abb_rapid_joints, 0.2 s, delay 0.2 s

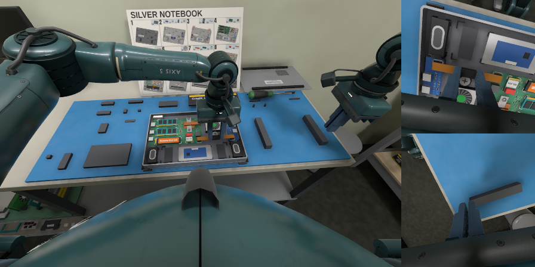R joints 88 75 -86 111 -89 93 -52, 402 -365 101, 0 0 -100, 100 -5 0, 4. L joints 92 6 -100 86 -82 80 -97, 416 -48 44, -8 -2 -100, -8 100 -1, 25. Torso joints 370. Base. Head 0 52. Camera 105 0 441, 62 0 -78, 0 -100 0
T_ROB_R: MoveAbsJ [88.4,75.5,-85.5,111.2,-89.1,92.7,-51.6], vmax, fine, tool0;
T_ROB_R: g_MoveTo 3.7;
T_ROB_L: MoveAbsJ [92.1,6.2,-100.3,86.4,-82.4,79.8,-96.6], vmax, fine, tool0;
T_ROB_L: g_MoveTo 24.8;
Set_torso [369.7];
Set_base [0.0,0.0,0.0];
Set_head [-0.1,51.5];

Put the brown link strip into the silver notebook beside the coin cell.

T_ROB_R: MoveAbsJ [88.3,75.3,-85.5,111.0,-89.1,92.7,-51.6], vmax, fine, tool0;
T_ROB_R: g_MoveTo 6.8;
T_ROB_L: MoveAbsJ [91.1,6.2,-101.0,86.1,-83.2,79.0,-96.7], vmax, fine, tool0;
T_ROB_L: g_MoveTo 12.8;
Set_base [0.0,0.1,0.0];
